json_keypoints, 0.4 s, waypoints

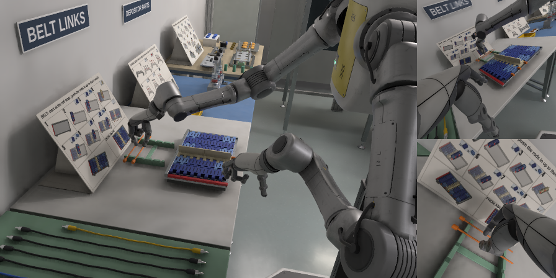R 754 -134 59, 0 0 -100, 100 0 0, 6, tips 16 35 134, 17 66 136, 7 47 80, -11 43 71. L 333 106 125, 0 -26 -97, -93 36 -10, 104, tips 9 10 133, 26 -110 135, 7 -113 135, -11 -44 71. Base. Camera 330 960 729, 13 -87 -48, -98 -18 6
{"right": {"points": [753.9, -134.5, 179.2, 741.2, -134.1, 59.2, 766.8, -134.2, 59.2], "thumb": [15.9, 34.7, 134.2], "index": [16.9, 66.2, 135.8], "middle": [7.0, 46.9, 79.8], "ring": [-10.8, 43.4, 71.4]}, "left": {"points": [332.6, 137.3, 241.0, 275.5, 128.3, 119.0, 390.4, 84.2, 131.2], "thumb": [8.7, 10.3, 132.9], "index": [25.5, -110.5, 135.5], "middle": [7.2, -112.7, 135.3], "ring": [-10.9, -43.6, 71.1]}, "base": [0.0, 0.0, 0.000]}

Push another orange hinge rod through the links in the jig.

{"right": {"points": [753.1, -135.1, 167.9, 740.2, -134.8, 47.9, 766.2, -134.9, 47.9], "thumb": [16.0, 34.3, 134.2], "index": [16.6, 66.9, 135.6], "middle": [6.9, 46.9, 79.7], "ring": [-10.9, 43.4, 71.7]}, "left": {"points": [332.6, 137.3, 241.1, 275.6, 128.4, 119.0, 390.5, 84.3, 131.2], "thumb": [9.1, 10.6, 133.3], "index": [25.7, -112.6, 135.3], "middle": [7.2, -112.9, 135.3], "ring": [-10.8, -43.5, 71.0]}}
